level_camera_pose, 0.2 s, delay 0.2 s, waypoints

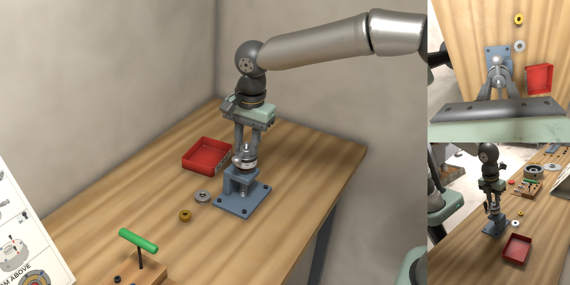R 89 587 855, 0 100 0, -84 0 54, 30. Camera 747, 1 56 83, 100 -2 0
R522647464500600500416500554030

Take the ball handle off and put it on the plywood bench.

R522644464500600501416499554000
